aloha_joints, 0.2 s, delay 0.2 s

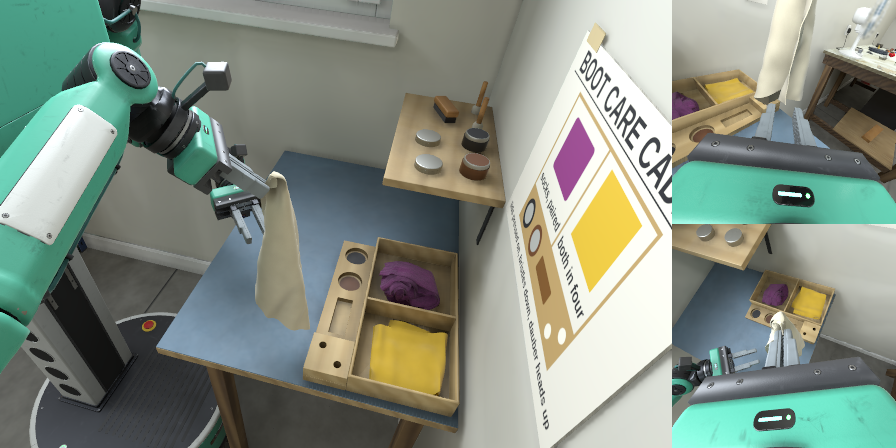R joints 77 35 -76 137 -134 85 66, 482 -30 394, 59 36 -72, 53 -85 1, 2. L joints -20 22 -18 128 55 -31 -42, 424 76 189, 66 -72 -21, -74 -67 0, 26. Torso joints 780. Base. Camera 671 -447 731, -13 74 -66, 97 23 7
[-0.357, 0.378, -0.312, 2.237, 0.951, -0.539, -0.729, 0.24, 1.336, 0.615, -1.319, 2.392, -2.330, 1.480, 1.145, 0.02, 0.780, 0.000, 0.000, 0.000]

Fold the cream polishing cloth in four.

[-0.344, 0.363, -0.317, 2.228, 0.937, -0.549, -0.723, 0.24, 1.336, 0.615, -1.319, 2.392, -2.331, 1.481, 1.146, 0.00, 0.780, 0.000, 0.000, 0.000]
